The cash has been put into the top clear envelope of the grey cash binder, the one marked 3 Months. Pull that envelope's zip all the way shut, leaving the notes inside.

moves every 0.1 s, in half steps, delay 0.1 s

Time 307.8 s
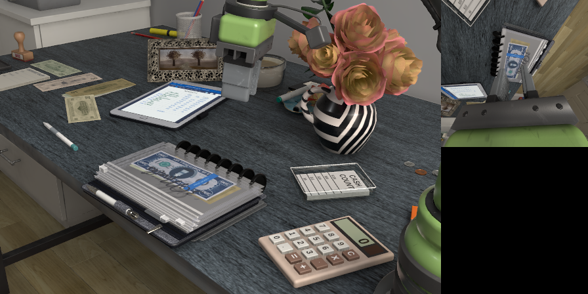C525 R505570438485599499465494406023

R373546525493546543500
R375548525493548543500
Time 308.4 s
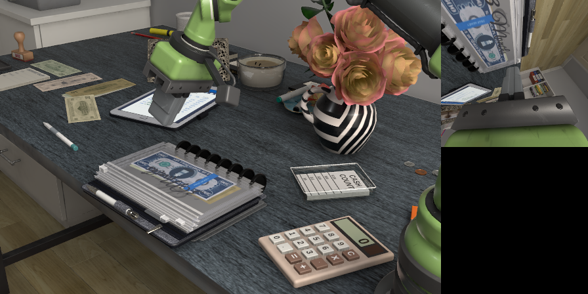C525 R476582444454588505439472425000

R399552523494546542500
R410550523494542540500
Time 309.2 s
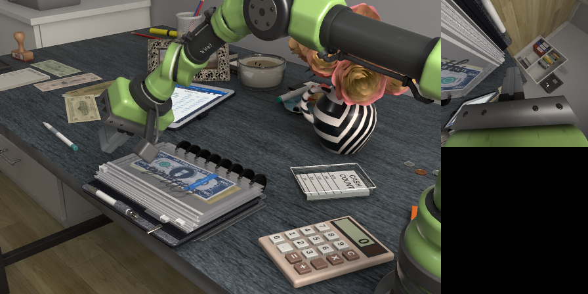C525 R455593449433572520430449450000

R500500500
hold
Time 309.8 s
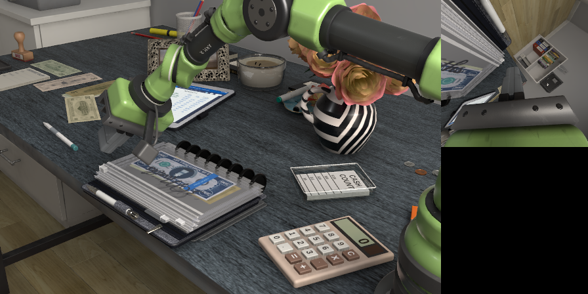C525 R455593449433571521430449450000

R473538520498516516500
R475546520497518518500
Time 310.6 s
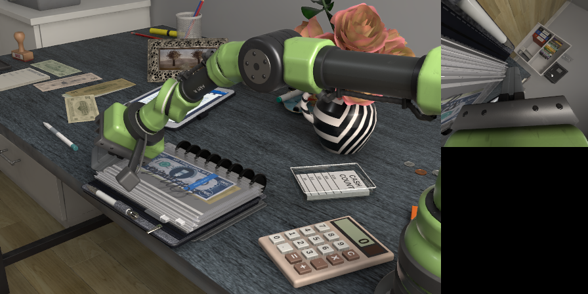C525 R450603452428564527431440458000

hold
hold
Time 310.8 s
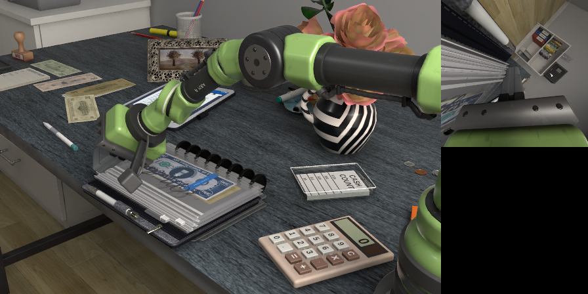C525 R451603452428564527432440458000

hold
hold
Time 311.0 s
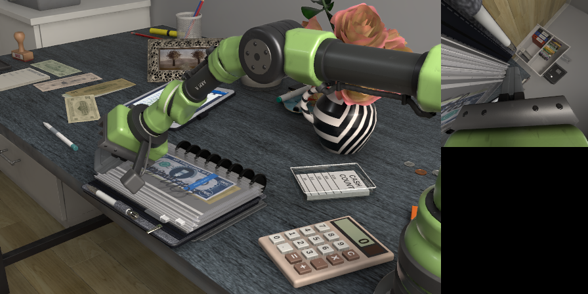C525 R452603451428564526432440458000

hold
R505506495498498498500
R510506489496498497500
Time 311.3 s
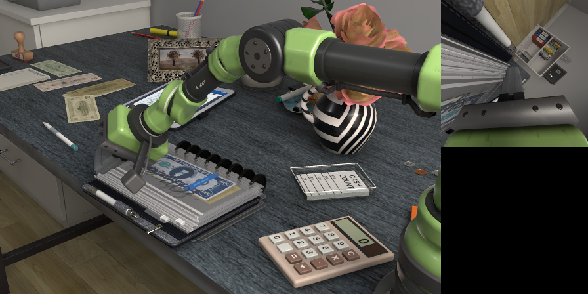C525 R452603451428564526432440457000

R519506481495496495500
R531506470493492493500
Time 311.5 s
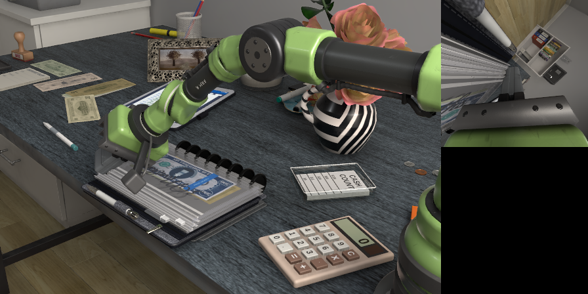C525 R452603451428564525432440457000

R543506456493488491500
R555506446491486491500
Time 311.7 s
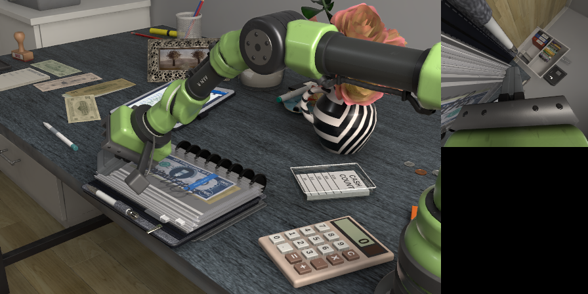C525 R454603449428566523432441457000

R562506439491486491500
R567506433490486488500
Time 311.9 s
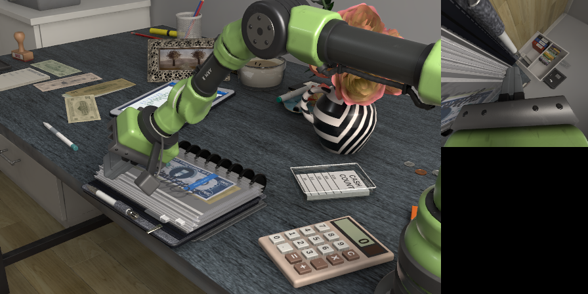C525 R457603445429567520432441456000

R569506430492486489500
R572506428492488489500
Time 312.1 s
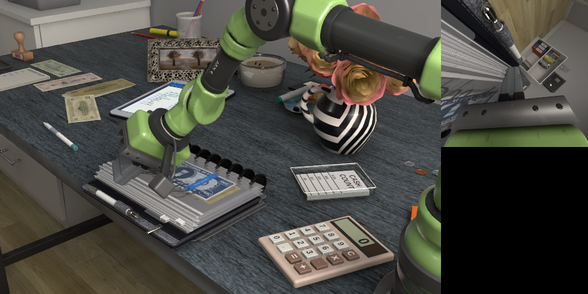C525 R462603441430569515433441455000

R572506428493490491500
R572506428493490493500
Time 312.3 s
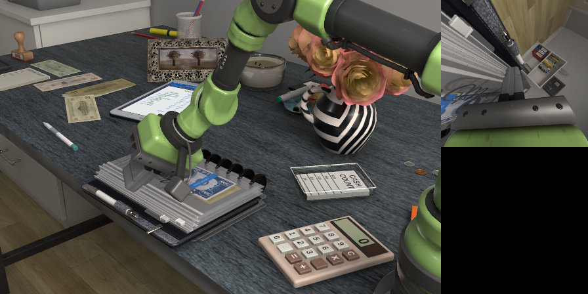C525 R467603435431571512433442454000

R571506430495492493500
R571506430495492493500
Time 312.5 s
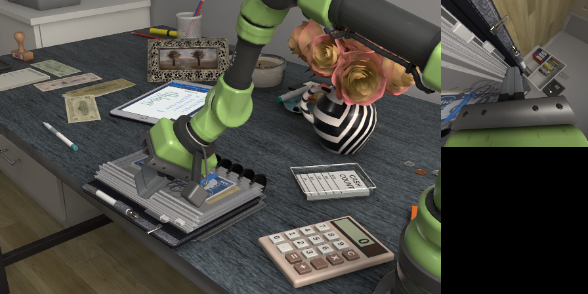C525 R472603430432573509433443453000

R567506435
R559506442
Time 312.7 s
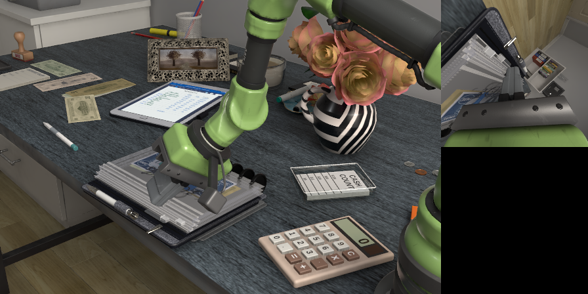C525 R478604425432573507433443453000

R547506455
R535506467
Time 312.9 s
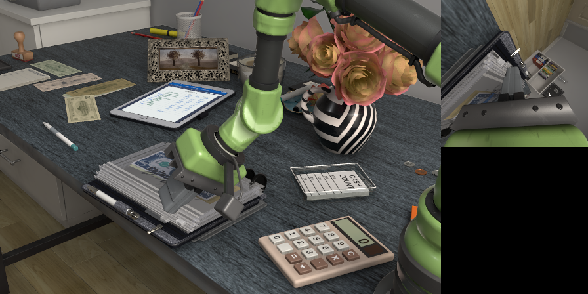C525 R482604420433574506433443452000

R521506479
hold
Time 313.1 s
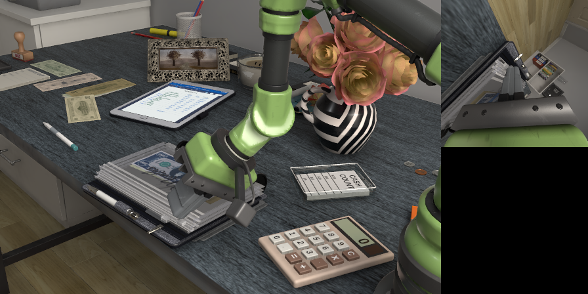C525 R485604417433574506433443452000

hold
hold
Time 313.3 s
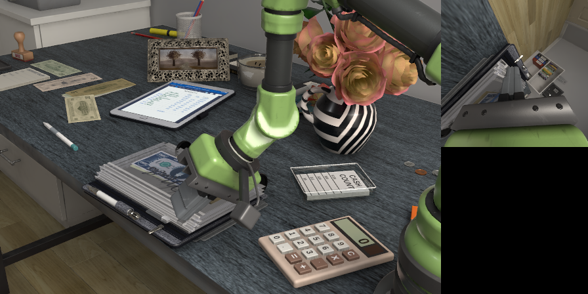C525 R486604416433574506433443452000

hold
hold
R505492497
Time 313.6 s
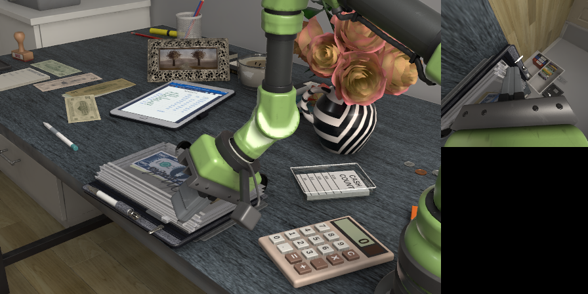C525 R486604416433574506433443452000

R505474497
R502438498
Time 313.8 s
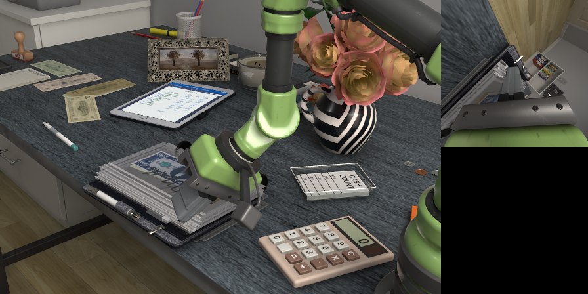C525 R486603416433574505433443452000

R500406502
R498388502
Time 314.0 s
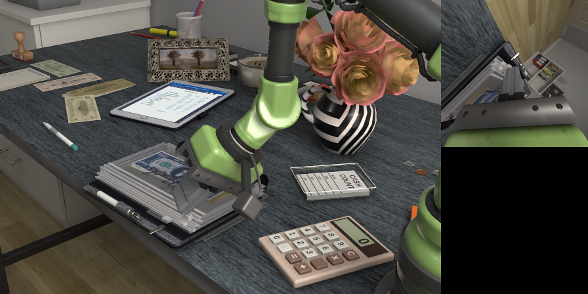C525 R487599416434575505433444452000

R498386502500500500540
R498406502500500500540
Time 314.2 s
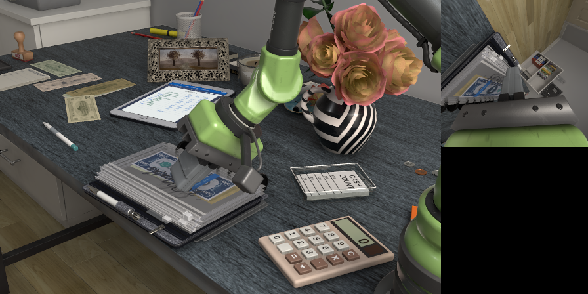C525 R487592416434575505433444452000

R498432502500500500540
R498462502500500500540
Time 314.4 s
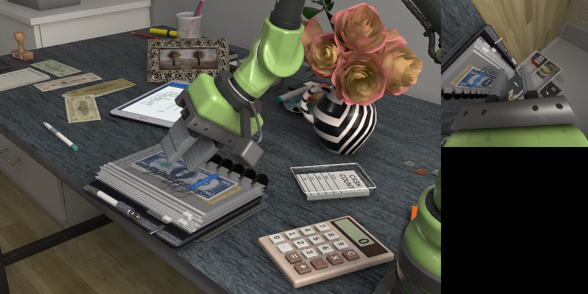C525 R486582416434575505433444452036

R498482500500500500540
R500494500500500500529
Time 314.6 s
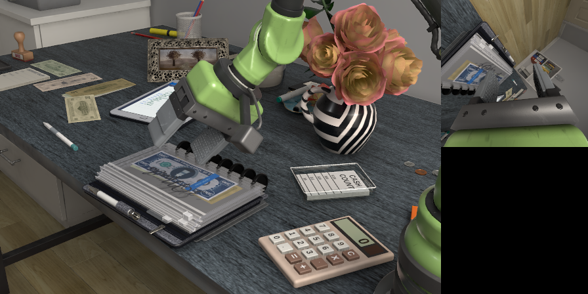C525 R486579416434575505432444452076

hold
hold
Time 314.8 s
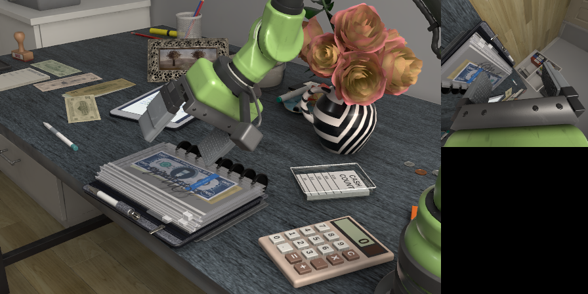C525 R486579416434575505432444452094

hold
hold
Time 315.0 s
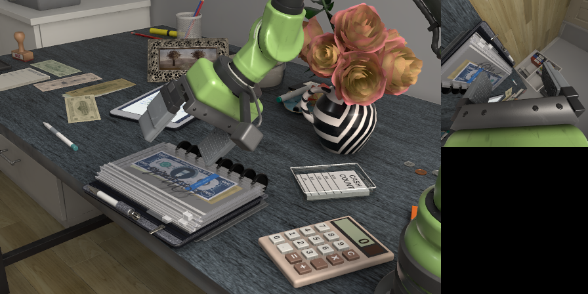C525 R486579416434575505432444452094

hold
hold
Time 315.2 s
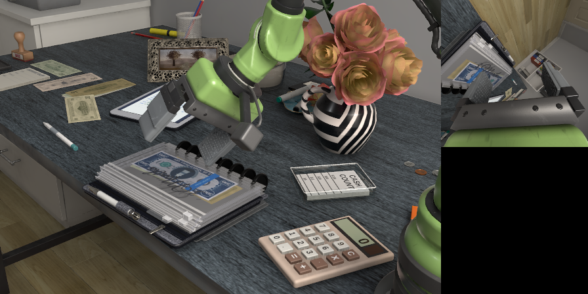C525 R486579416434575505433444452094

hold
hold
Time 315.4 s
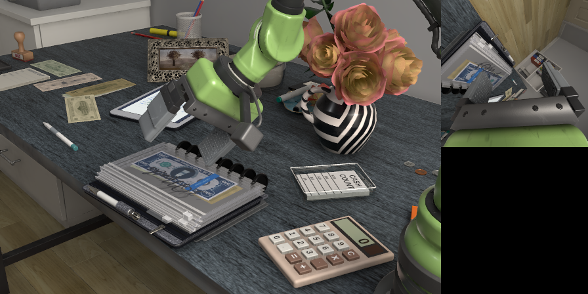C525 R486579416434575505433444452094

done
